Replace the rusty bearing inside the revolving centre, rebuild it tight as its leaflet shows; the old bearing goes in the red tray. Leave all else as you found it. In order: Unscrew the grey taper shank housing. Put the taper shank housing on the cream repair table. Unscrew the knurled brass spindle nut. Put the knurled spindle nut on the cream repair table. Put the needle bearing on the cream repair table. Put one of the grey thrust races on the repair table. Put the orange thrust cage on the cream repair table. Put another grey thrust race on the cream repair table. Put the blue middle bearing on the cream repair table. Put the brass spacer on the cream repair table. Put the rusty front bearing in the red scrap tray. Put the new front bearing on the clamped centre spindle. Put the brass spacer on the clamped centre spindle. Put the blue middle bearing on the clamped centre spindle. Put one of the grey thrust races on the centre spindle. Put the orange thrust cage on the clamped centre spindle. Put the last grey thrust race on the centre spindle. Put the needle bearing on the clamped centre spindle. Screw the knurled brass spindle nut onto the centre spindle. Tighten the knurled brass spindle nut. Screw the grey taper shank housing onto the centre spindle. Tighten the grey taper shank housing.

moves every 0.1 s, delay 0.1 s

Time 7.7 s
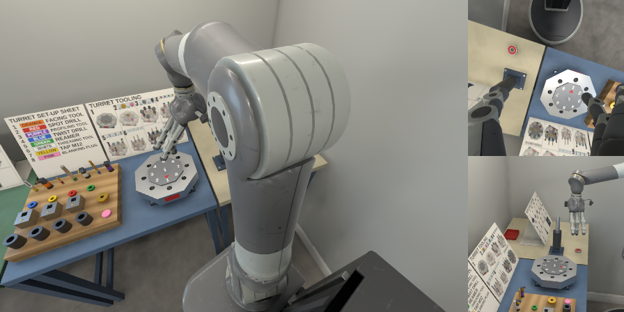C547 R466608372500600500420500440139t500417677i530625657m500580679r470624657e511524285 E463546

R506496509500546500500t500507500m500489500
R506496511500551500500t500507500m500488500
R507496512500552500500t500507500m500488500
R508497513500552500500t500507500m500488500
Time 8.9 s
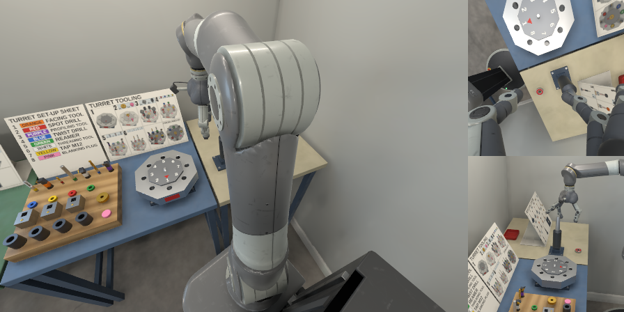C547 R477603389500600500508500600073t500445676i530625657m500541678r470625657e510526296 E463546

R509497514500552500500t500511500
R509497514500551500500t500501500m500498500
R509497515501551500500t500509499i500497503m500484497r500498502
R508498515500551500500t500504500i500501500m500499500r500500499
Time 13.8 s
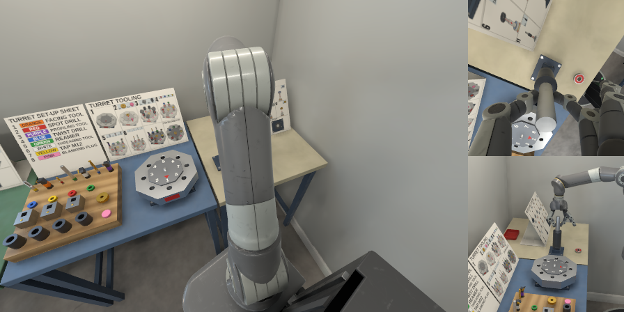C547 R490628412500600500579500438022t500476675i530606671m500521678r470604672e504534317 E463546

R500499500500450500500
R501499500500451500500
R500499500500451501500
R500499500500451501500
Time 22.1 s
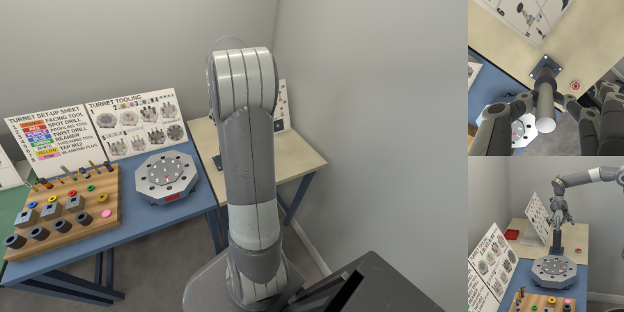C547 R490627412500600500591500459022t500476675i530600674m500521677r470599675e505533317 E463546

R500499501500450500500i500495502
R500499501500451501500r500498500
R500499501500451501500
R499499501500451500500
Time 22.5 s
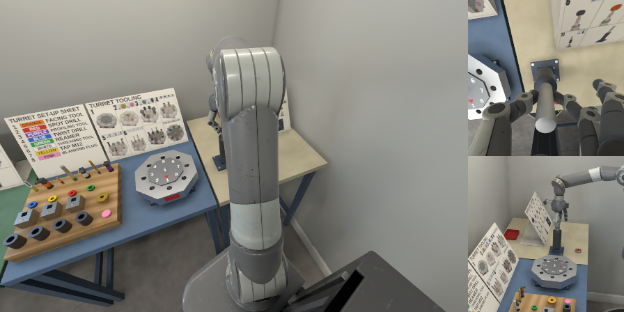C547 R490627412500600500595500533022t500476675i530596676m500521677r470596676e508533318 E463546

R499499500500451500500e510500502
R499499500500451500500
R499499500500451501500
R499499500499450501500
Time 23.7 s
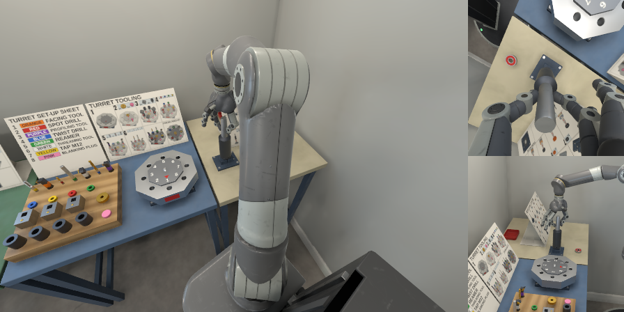C547 R489627412500600500410500543022t500476675i530595676m500521677r470595676e517534320 E463546

R499499499500450500500e510502503
R500499500500451500500
R500499499500451500500
R500499499500451499500
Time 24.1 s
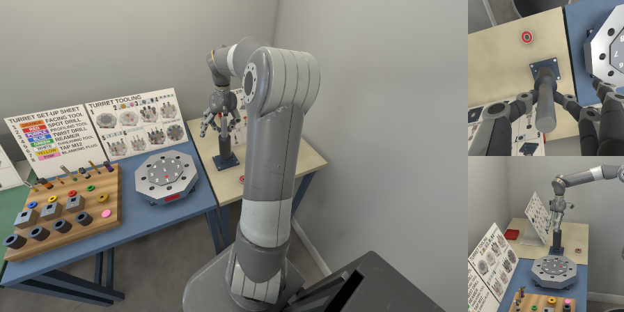C547 R489627412499600500402499479022t500476675i530595676m500521677r470595676e520534321 E463546

R500499500500451499500
R500499500500451500500
R500499500500452500500
R500499500500468500500
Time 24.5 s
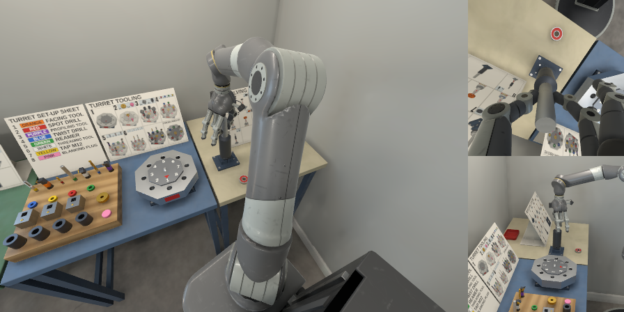C547 R489627412500600500443500418022t500476675i530595676m500521677r470595676e523535322 E463546

R500499500500488500500
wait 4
R500498500
hold
hold
Rt500520492m500470486r500499500
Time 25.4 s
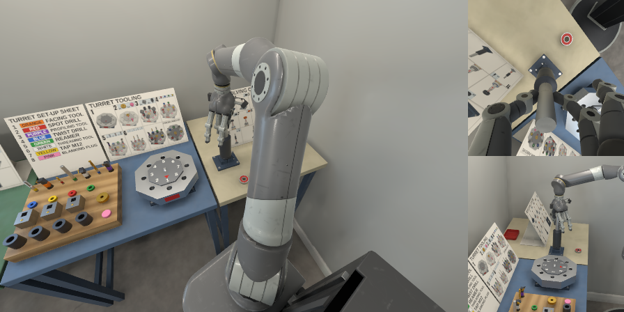C547 R489627412500600499460499408022t500476675i530595676m500521677r470595676e524536322 E463546

R500499500t500504499m500494499r500499500
Rt500499500m500501500r500501500
R500499500501503500500t500498500m500502500r500501500
R500500500501520499500t500497499m500502499
R500500499500539499500m500502499
R499500500500548500500
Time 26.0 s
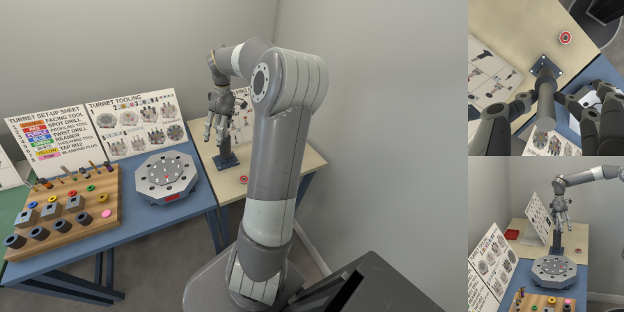C547 R489627412500600500449500414028t500473675i530595676m500524678r470596676e523535322 E463546

R500500500500549500500t500499500i500504498m500502500r500503498
R500500500500549500500i500515492r500515492e496500499
R500500500500550500500t500499501i500520488m500502501r500517491
R500500500500550500500i500519488r500521487
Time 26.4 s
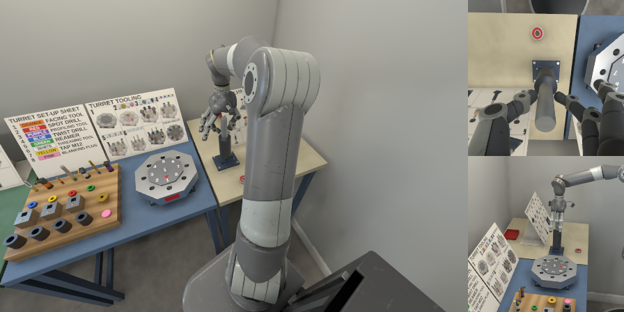C547 R489627412500600500404500471031t500471675i530600674m500526677r470600673e520535321 E463546

R500500500500549500500i500515489r500514490
R500500500500548500500r500510492
R500500500500549500500i500506495r500506495
R500500500500549500500
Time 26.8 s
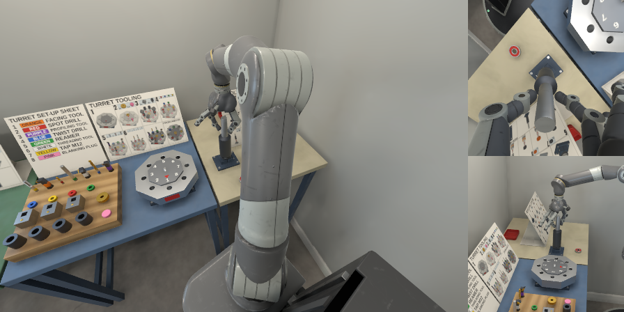C547 R489627412500600500411500545034t500470676i530621660m500527678r470621660e517534320 E463546

R500499500500549500500i500502498
R501499500501549500500
R501500500501549500500
R500500500500549500500
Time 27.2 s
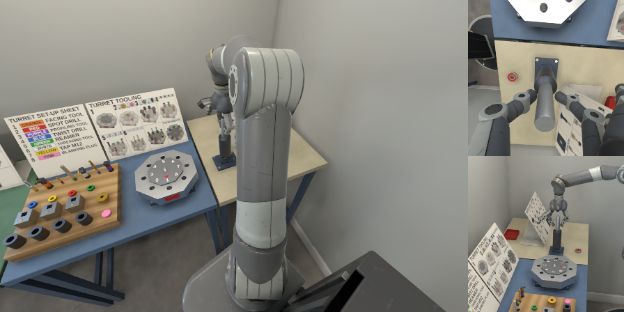C547 R489627412500600500466500594034t500470676i530624657m500527678r470625657e514534319 E463546

R500500500500549500500i500501500
R500500500500548500500e497499499
R500500500500548500500
R501500500500549500500
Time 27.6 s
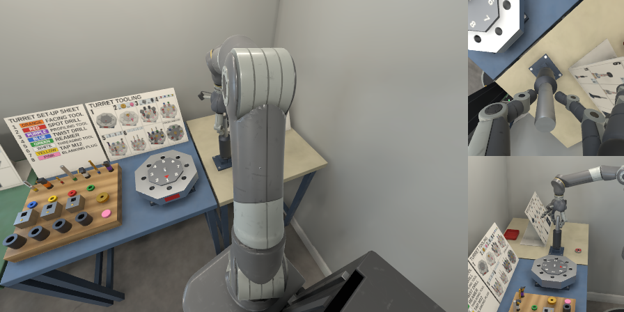C547 R489627412500600500540500592034t500470676i530625656m500527678r470625657e511534319 E463546

R500500500500549500500
R500500499501549500500
R500500499501549500500
R500500499500549500500
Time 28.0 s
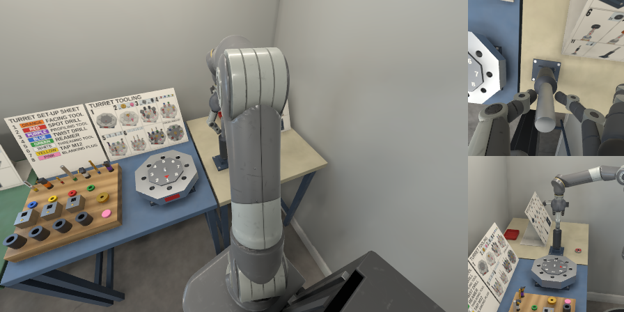C547 R490627412500600500592500540034t500470676i530625657m500527678r470625657e509533318 E463546

R499500500500549500500
R499500500500549500500
R500500500500549500500
R500500500500549500500e497500500
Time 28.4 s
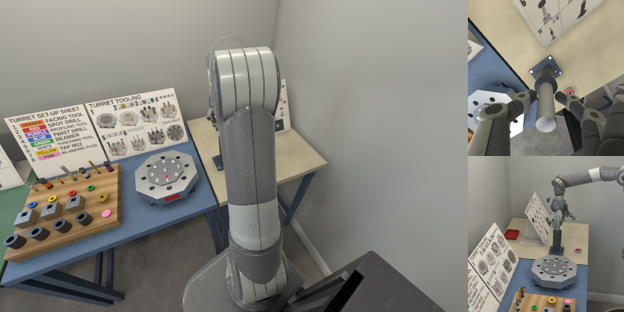C547 R490627412500600500594500466034t500470676i530625657m500527678r470624657e505533317 E463546

R500500500500549500500
R500500500500549500500
R499500499500549500500
R499500500500543500500
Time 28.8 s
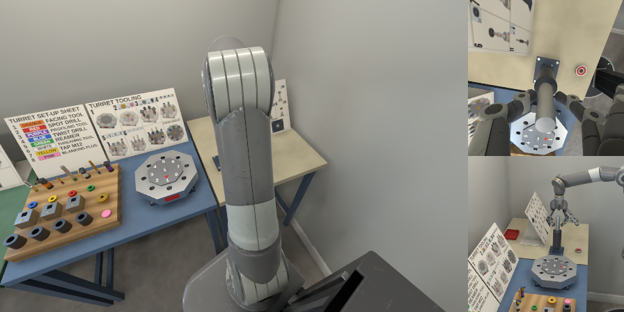C547 R489627412500600500545500411034t500470676i530625657m500527678r470624657e503533317 E463546

R500500500500524500500
hold
hold
Rt500502500m500498500
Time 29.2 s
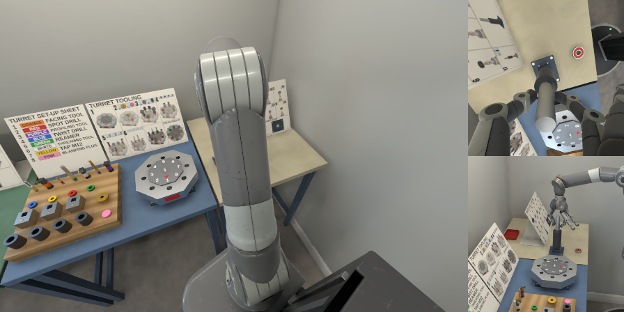C547 R489627412500600500506500400034t500470676i530625657m500527678r470624657e501534317 E463546

Rt500505500m500495500
Rm500495500
Rt500505500m500495500
Rt500502499m500497499
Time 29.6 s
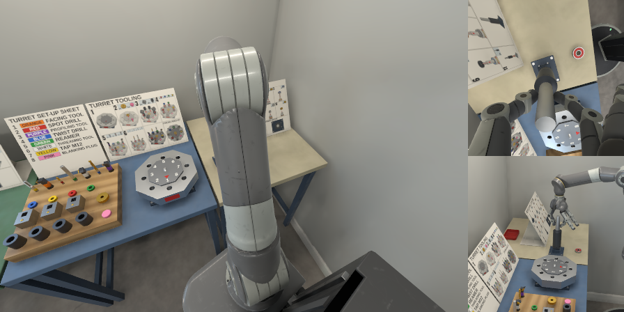C547 R489627412500600500506500400026t500474676i530625657m500524679r470624657e501534317 E463546

Rt500514495i500497502m500478491r500498502
Rt500526489i500494505m500461480r500494505
Rt500533484i500493506m500453472r500491508
Ri500492506r500492507
Ri500492506m500453473r500492506
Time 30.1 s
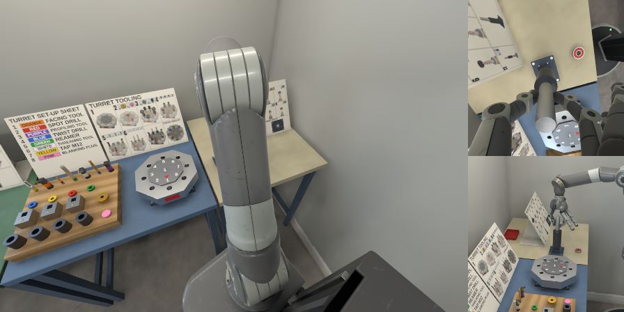C547 R489627412500600500507500400022t500476675i530619662m500521677r470618663e501534317 E463546

R501498499i500492506r500492505
R501498499500485500500i500492505r500495504
R501498499500465500500i500492505
R501498500500454500500i500492505r500502499
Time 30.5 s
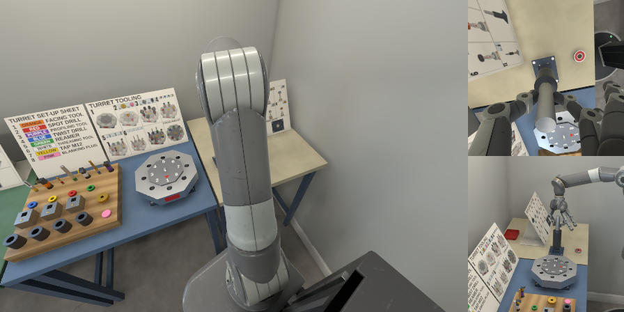C547 R489627411500600500531500405022t500476675i530607670m500521677r470607671e502534317 E463546

R501498500500451500500i500492505
R501498500501450500500i500492504
R501498500501450500500
R501498500500451500500
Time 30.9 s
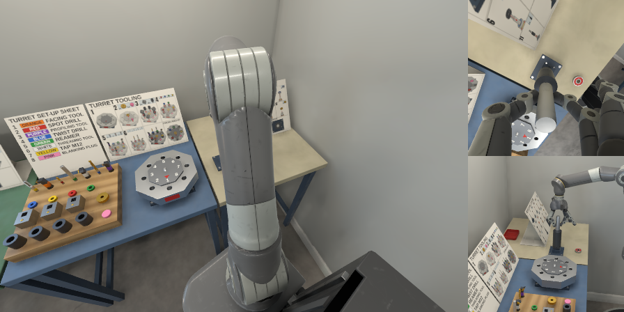C547 R490627411500600500583500445022t500476675i530599675m500521677r470607671e504533317 E463546

R500498501500451500500i500497501e510500502
R500498501500451500500
R500498500500451501500
R500498501500451501500
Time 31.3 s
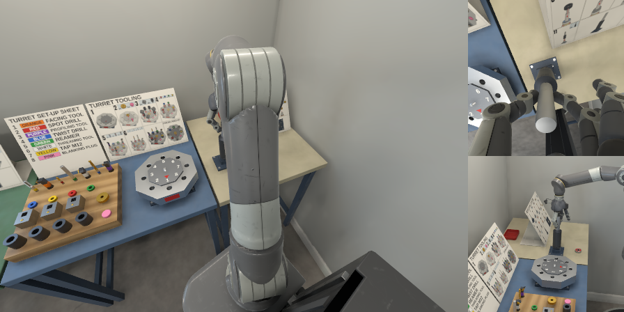C547 R490627412500600500597500526022t500476675i530595676m500521677r470607671e508533318 E463546

R500498501500451500500
R500498501500450500500
R500498501500450501500
R499498500500451501500
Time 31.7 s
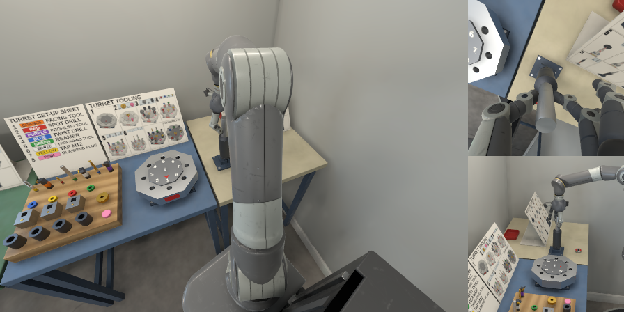C547 R490627412500600500552500585022t500476675i530595676m500521677r470607671e511534319 E463546

R499498500500451500500
R499498500500451500500
R499498500500451500500
R499498500500451500500
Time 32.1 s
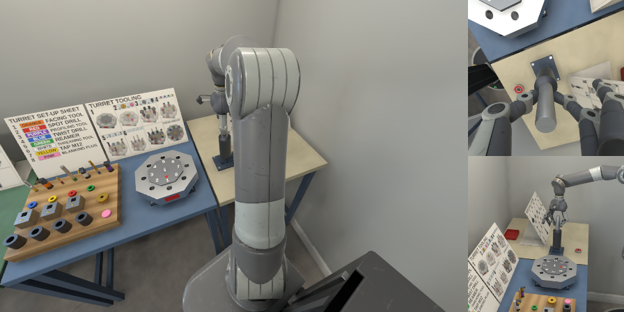C547 R490627412500600500489500599022t500476675i530595676m500521677r470607671e512534319 E463546

R499498500499451500500e510502503
R499498500499451500500
R499498499500451501500
R499498499500451500500
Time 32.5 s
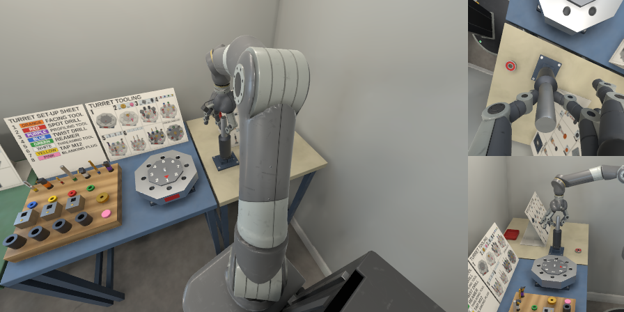C547 R489627412500600500424500565022t500476675i530595676m500521677r470607671e516534320 E463546

R499498499500451500500
R499498499499451500500
R499498499500450500500
R499498499500450500500
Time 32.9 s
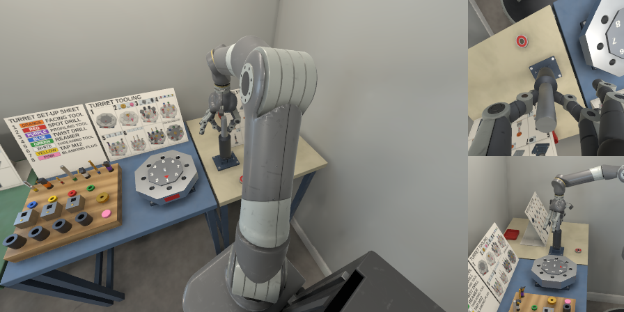C547 R489627412500600500401500486022t500476675i530595676m500521677r470607671e520534320 E463546

R500498499500451499500
R500498499500451499500
R500498499500451500500
R500498499500453500500e510502502
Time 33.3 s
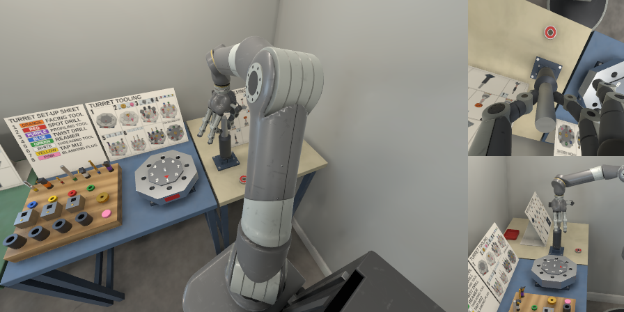C547 R489627412500600500431500428022t500476675i530595676m500521677r470607671e522535321 E463546

R500498499500470500500
R500498499500490500500
hold
hold
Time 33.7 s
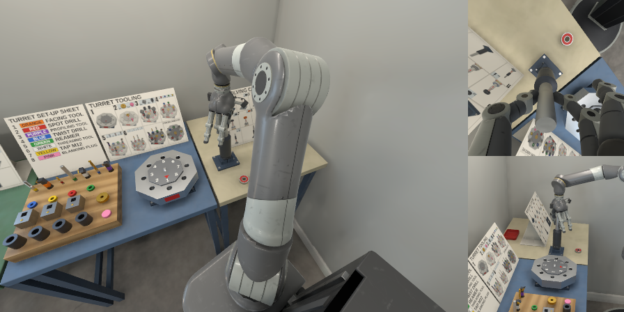C547 R489627412500600500461500408022t500476675i530595676m500521677r470607671e524536322 E463546

Rt500518493m500472488r500501500
R500499499t500502499m500497499
Rt500499500m500501500
R500499499500503500500t500498500m500502500r500500501
R500500500500521500500t500497500m500503500r500500501
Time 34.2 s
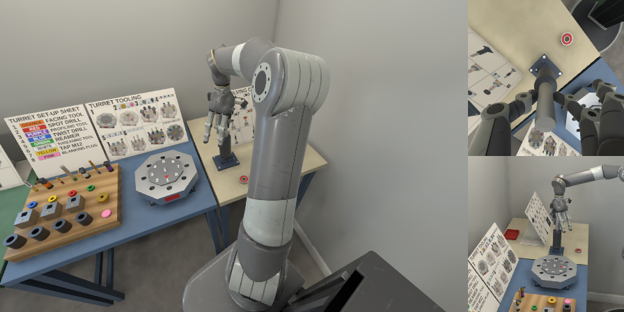C547 R489627412500600500460500408026t500473676i530595676m500523678r470607671e524535322 E463546

R500500500500541500500r500499501
R500500500500549500500
R500500500500551499500i500510495m500502500r500506496
R500500500500551499500i500519489r500510493
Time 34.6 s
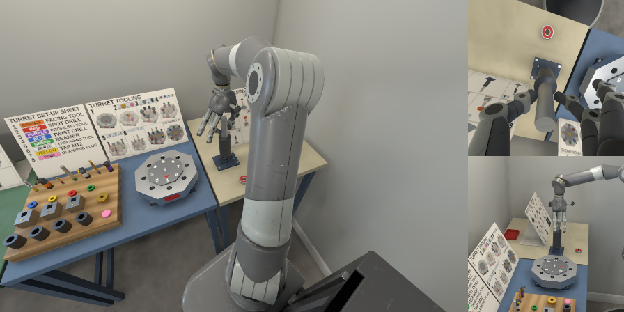C547 R489627412500600500415500447031t500471676i530595676m500525678r470607671e522535321 E463546

R500500500500551500500i500520488r500512491
R500500500500551500500i500518488m500501500r500510492
R501500500500550500500t500499500i500511492r500509492
R500500500500550500500i500507494r500505496
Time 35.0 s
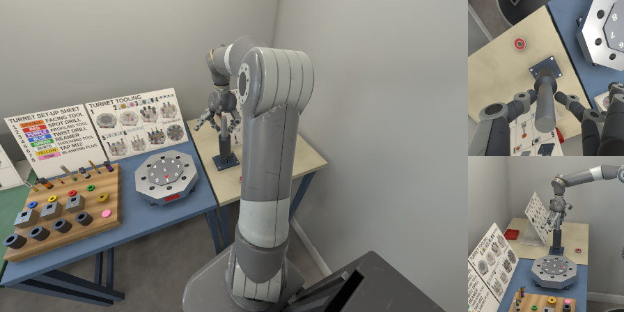C547 R489627412500600500403500523033t500471676i530619662m500527678r470618663e518534320 E463546

R500500500500551500500i500503497r500505496e497499499
R500499500500551500500i500505496r500505496
R502500500500551500500i500503497
R500500500501550500500i500504496
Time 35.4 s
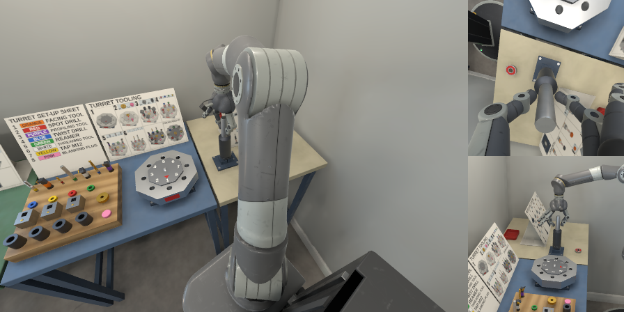C547 R489627412500600500447500585034t500470676i530623659m500527678r470623658e515534320 E463546

R500500500501550500500i500502498
R500500500500551500500
R500500500500547500500
R500500500500529500500
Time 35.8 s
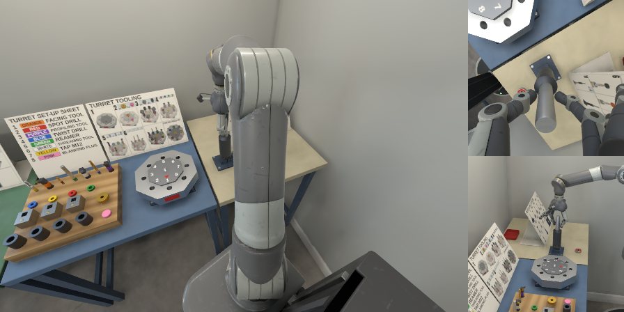C547 R489627412500600500522500598034t500470676i530625657m500527678r470624657e512534319 E463546

hold
hold
hold
hold
hold
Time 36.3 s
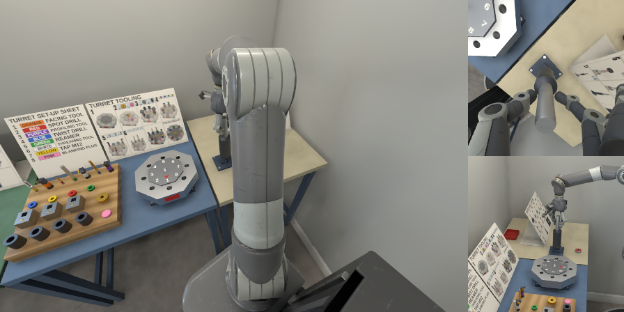C547 R490627412500600500537500593034t500470676i530625656m500527678r470624657e511534319 E463546

hold
R500501500
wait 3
R500498499t500504500m500495500
R500497500
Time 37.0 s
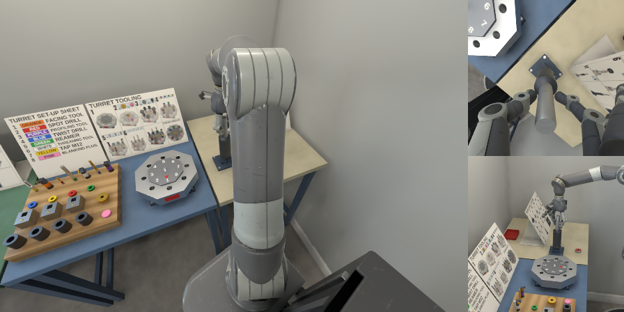C547 R490627412500600500537500593034t500470676i530625656m500527678r470624657e511534319 E463546

R500498500t500504500m500495500
Rt500504500m500499500
Rt500501500m500498499
Rt500512496i500496504m500480493r500497502
Rt500523490i500493506m500462482r500494505
